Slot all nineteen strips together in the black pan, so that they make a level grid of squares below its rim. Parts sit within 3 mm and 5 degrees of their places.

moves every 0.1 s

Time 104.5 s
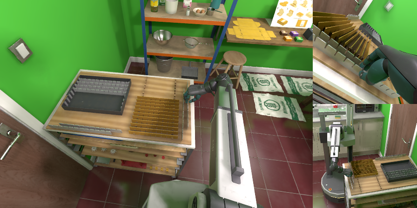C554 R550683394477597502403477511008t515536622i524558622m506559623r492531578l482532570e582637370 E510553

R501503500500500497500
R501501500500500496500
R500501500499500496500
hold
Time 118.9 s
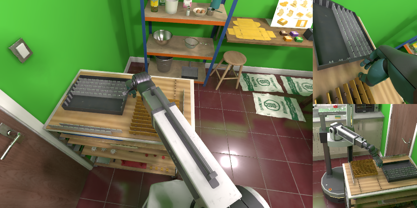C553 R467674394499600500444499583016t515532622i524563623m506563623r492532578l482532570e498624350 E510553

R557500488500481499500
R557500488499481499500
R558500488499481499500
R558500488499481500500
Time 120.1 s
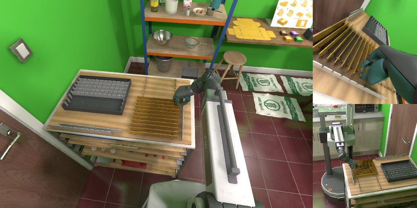C554 R537670379499600501402499518010t515536621i524559622m506562622r492531578l482532570e562620352 E510553

R516518498
R505513500t500497501m500500501
R502506501499499499500i500499500
R501501501i500499500
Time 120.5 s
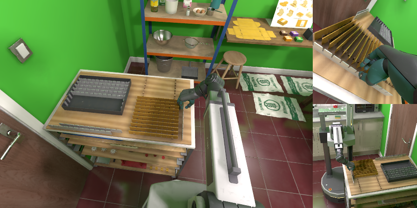C554 R541676378499600500401499513012t515534622i523561622m506561623r492531578l482532570e565624353 E510553

hold
R501501500i500501501
R500506500
R500512501
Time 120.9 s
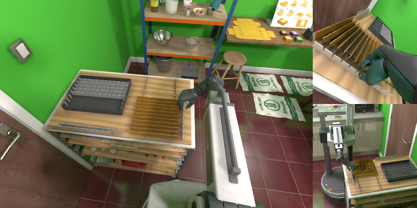C554 R541677378500600500401500512012t515534622i524561623m506561623r492531578l482532570e565625354 E510553

R500514501
R501514500
R501512500
R501509500
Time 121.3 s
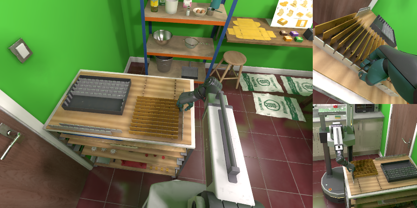C554 R541682378500600500401500512012t515534622i523561623m506561623r492531578l482532570e565630354 E510553

R501505500
R501502501
hold
Rt500504500i500497499m500496500
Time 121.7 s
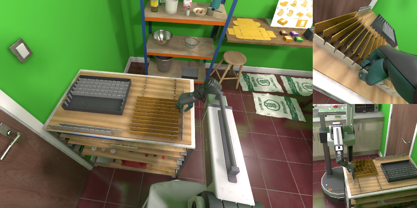C554 R541684378500600500401500512012t515534622i523561623m506561623r492531578l482532570e565631354 E510553

Rt500504499i500498500m500498499r500500499
Rt500505499i500498500m500498499r500499496l501500497
Rt500501500i500501500m500498500r499500500l501500500
Ri500498500r500500501
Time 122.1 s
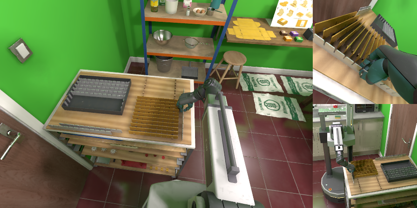C554 R541684378500600500401500512006t515538621i523559622m506558622r492531576l482532569e565631354 E510553

Rt500503499i500499500m500498500r499500500l500500501
Rt500500501r500501500l500501501
Ri500499500r500501500
Rt500499501r500500501
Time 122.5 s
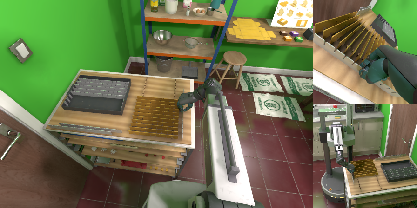C554 R541684378500600500401500512004t515538622i523558622m506557623r491532578l482532570e565631354 E510553

Rm500501500r500499500
hold
Rr500500499
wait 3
R500500500
hold
hold
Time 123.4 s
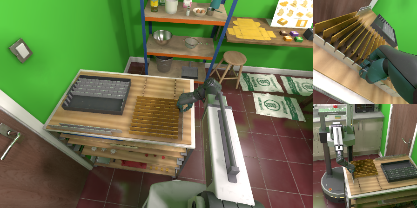C554 R540684378500600500401500512004t515538622i523557622m506558623r491532578l482533570e565631354 E510553

hold
Rt500504499i500497499m500497500
Rt500506500i500496499m500496501
Rm500496500
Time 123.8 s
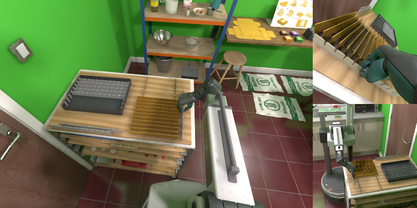C554 R540684378500600500401500512000t515540623i524555621m506555623r491532578l482533570e565631354 E510553

Rt500501500i500502501m500499500
R501501501t501505497i499500500m500498498r500499498l501499499
Rr500499496l501499497
Rt500506497i500497499m500495498l501499496
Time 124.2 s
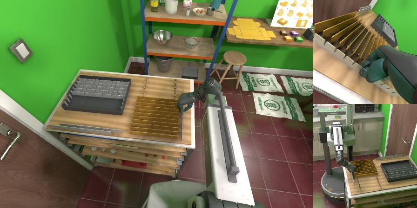C554 R541684378500600500401500512000t515541622i523556622m507556623r491531576l482532568e565631354 E510553

Rt501509497i500495499m499493498r500499496l501499496
Rt501514495i499493498m499491497r500499496l501499496
R501499500t502516493m499491496r500499496l502500496
R502497500500499500500t502516493r500499496l502500496
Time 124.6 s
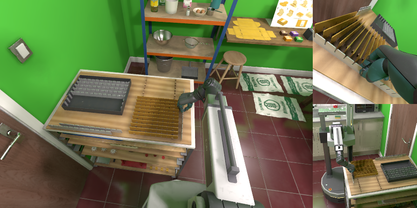C554 R541684378500600500401500512000t515542622i523555621m506554623r491530572l483531563e565631354 E510553

R503495500r500499496l501500496
R504492500500498500500i499494498r500499496l500500496
R504486500r500499496
R504479500r500500496l500500498
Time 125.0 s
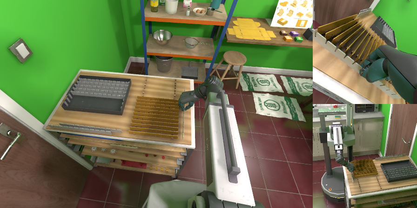C554 R542679378500600500401500510000t515542622i524555621m506554623r492528568l483531558e566628354 E510553

R503477500r500500496
R503479501
R502485501
R501493501r500500497
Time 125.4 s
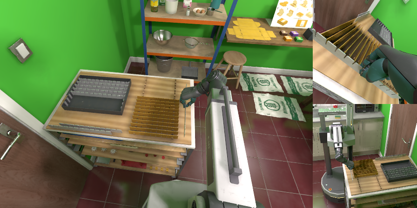C554 R543671378500600500401500510000t515542622i524555621m506554623r492528565l483531557e566621354 E510553

hold
hold
R498490501499501500500
R492482502500503500500
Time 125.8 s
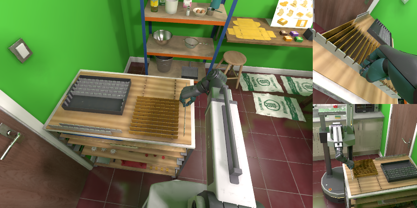C554 R542669378500600500401500511000t515542622i524555621m506554623r492528564l483531557e566619354 E510553

R476483504500508500500
R460490507500513501500
R450496509501516501500
R448499510501518501500
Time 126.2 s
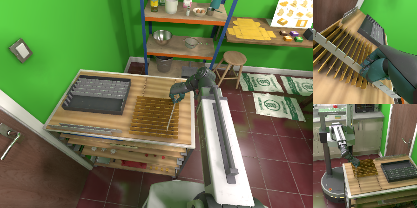C554 R525665381500600500404500530000t515542622i524555621m506554623r492528564l483531557e554616352 E510553

R447500510501518501500
R447500509501518501500
R447500509502518500500
R447500510502518500500
